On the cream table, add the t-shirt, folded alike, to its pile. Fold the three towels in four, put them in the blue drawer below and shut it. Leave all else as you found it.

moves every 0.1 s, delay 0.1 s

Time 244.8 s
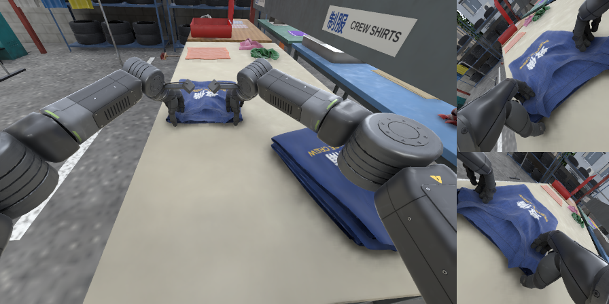C543 R506586391497599512476488596063t515506625i521585626m504585626r487584622l472584609e560545298 L457586389501599512490512401060t515492624i521418625m504416625r487416622l473417611e423549287 E495525

R499503502i500495500m500495500r500495500l500496500 L501502502t500495500i500505500m500505500r500505500l499496498
Ri500495500m500495500r500495500l500496500 L500502501t500495500i500505500m500505500r500505500l499492498
R500503501t500505500i500495500m500495500r500495500l500496500 L500502501t500495500i500505500m500505500r500505500
R500503502t500505500i500495500m500495500r500495500l500496500 L500502501t500495500i500505500m500505500r500505500
R500503502t500505500i500495500m500494500r500495500l500496500 L501502501t500495500i500505500m500505500r500505500
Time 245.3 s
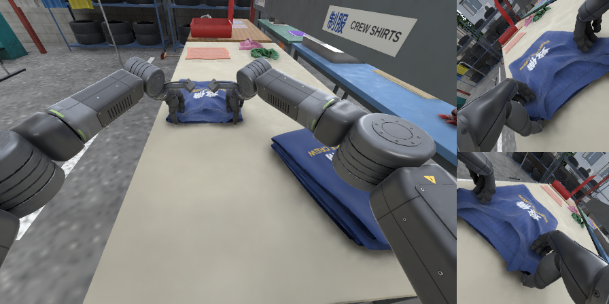C543 R506586393497599512476488596054t515510624i521578626m504578625r487577622l472578609e557546298 L457586390501599512490512401048t515486624i521424625m504422625r487423622l472410609e425549287 E495525

R500503501t500505500i500495500m500495500r500495500l500496500 L500502501t500496500i500505500m500505500r500506500
R500504501t500505500i500494500m500495500r500495500l500496500 L500503501t500496500i500505500m500505500r500506500
R500504501t500506500i500494500m500495500r500495500l500496500 L501503501t500496500i500505500m500505500r500506500
R500504501i500494500m500495500r500495500l500495500 L500503501t500496500i500505500m500505500r500506500
R500504501t500506500i500494500m500495500r500495500l500495500 L500503501t500496500i500505500m500505500r500506500
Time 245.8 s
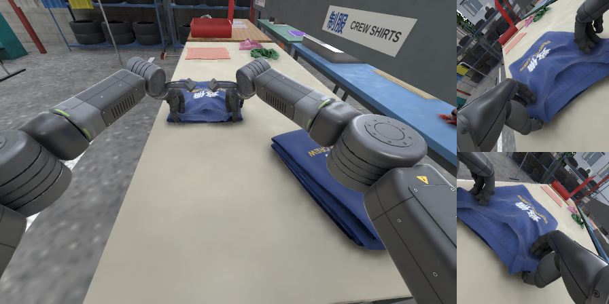C543 R506586394497599512475487596041t515516624i521571626m504572625r487570622l472571609e555546298 L457586392501599513490513401037t515481624i521430626m504428625r487431622l472410609e427549288 E495525

R500504501t500506500i500493500m500495500r500495500l500495500 L500503501t500496500i500506500m500505500r500506500
R500504500t500506500i500493499m500495500r500495500l500495500 Lt499496500i500506500m500505500r500506499
R500505500t500506500i500492499m500495500r500495500l500494500 L500504500t499496500i500506500m500505500r500507499
R500505500t500506500i500492499m500495500r500495500l500494500 L500504501t499495500i500507500m500505500r500506500
R500505500t500506500r500494500l500494500 L500504501t500495500i500507499m500505500r500505500
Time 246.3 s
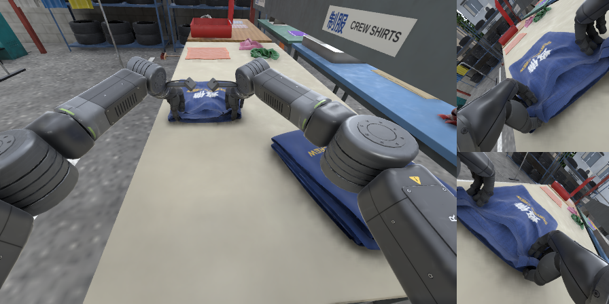C543 R505586396497599513475487596027t515522625i521564626m504565625r487563622l472563610e552546298 L457586394501599513490513401027t515477625i521436626m504434625r487440622l472410609e430549289 E495525

R500505500t500507500i500494500m500496501r500494500l501494500 L500505500499500500500t500494500i500508499m500505500r500505500
R500505500t500507500i500494500m500496501r500494500l501494500 L500505500t500494499i500508499m500505500r500506500
R500506500t499507499i500493499m500495500r500494500l500494500 L500505500t500494499i500505499m500505500r500506500
R500507500t499508499i500492499m500494500r500494499l500494500 L500505500t500494499i500501499m500505500r500506500
R500507500t499508499m500494500r500493499l500494500 L500506500m500505500r501507499
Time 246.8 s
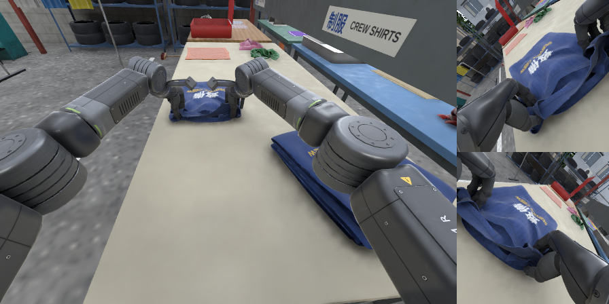C543 R505586397497599513475487596016t515528625i521558626m504560625r487555622l472553610e549547298 L457586395501599513490513401018t515473625i521441626m504440625r487447622l472410609e433549289 E495525

R500507500t500503499i500498499r500493499 L500506501t500494500m500505500
R500507500t500512497i499493498m501497499r500497500l500500499 Lt500491498i500505499m500502499r500498499
Rt502529490i498484494m501493497r501498500 Lt502473491i499514496m500506497r500497499l501501500
Rt505544479i498476489m501489494 Lt505458480i499522491m501511495r500498500l501502501
Rt505544476i498474487m501489495 Lt505458477i499524488m501512494l501503501
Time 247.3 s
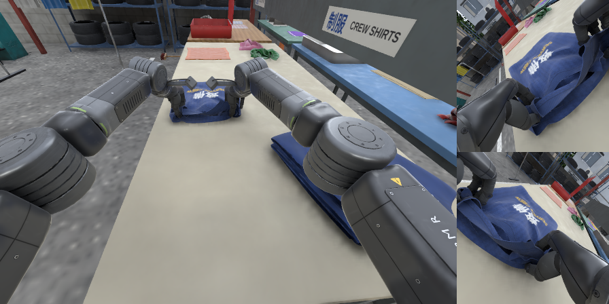C543 R504586398497599513475487596005t517535624i520555626m504555624r487551622l472551609e545547298 L458586396501599513490513401007t517465623i520443625m504443624r487448621l472411609e436548290 E495525

Rt505542476m500489495r500497499l500499500 Lm501512495r500501500l500503501
Ri498473487 L499506498i501525488l500502500
Ri497472486m500488494r500496499l500498500 Lt504463479r500502500l501500500
Rt505542475i497471486m502487494 Lt504462479i500526488m500513495l501500500
Lt504462478l500501500
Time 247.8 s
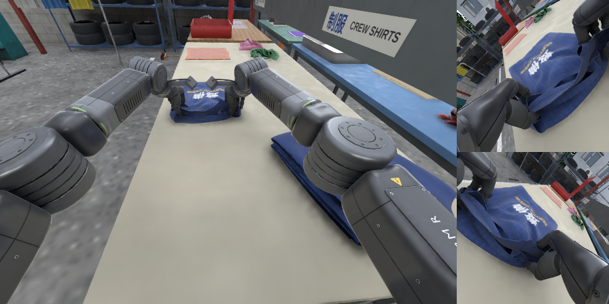C543 R504586398497599513475487596004t517536624i521555626m504554624r487550622l472550609e545547298 L458586396501599513490513401005t517464623i520443625m504444625r487449622l472412610e436548290 E495525

Rr502492496 Li499527487m501513494r500502500l500501500
Rt504543475 Lt504461478m502513494r500503500
Ri497471485 Li499527487l501500500
Rr501496498
hold
Lt504460477i498527487
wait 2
Li498528487m500513494
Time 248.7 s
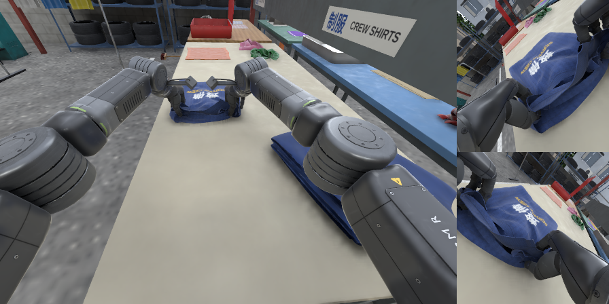C543 R504586398497599513475487596003t519536624i521555627m507554625r488547621l472549609e545547298 L458586396501599513490513401005t518465623i521444626m504445625r487450623l473414610e436548290 E495525

hold
Lm501514494
Lt504459477i498528486r500502499
hold
hold
Lt503458476
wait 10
R501504498 L500503498
